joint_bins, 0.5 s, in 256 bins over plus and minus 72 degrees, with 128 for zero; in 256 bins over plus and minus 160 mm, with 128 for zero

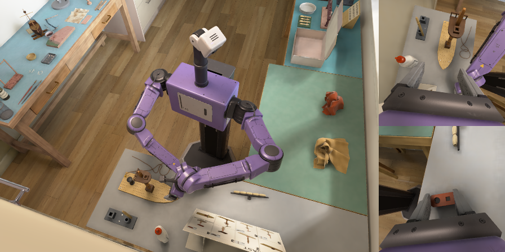R joints 85 0 64 83 109 45 -68, 356 181 25, -29 50 -82, 87 49 -1, 54. L joints 110 46 80 95 97 80 -55, 545 100 299, 10 -49 -87, -98 -20 0, 82. Torso joints 810. Base. Camera 768 409 1380, -43 -31 -85, -49 87 -7

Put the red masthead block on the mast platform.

152 144 125 156 124 113 172 105 128 128 128 128 128 127 128 222 130 128 128 128
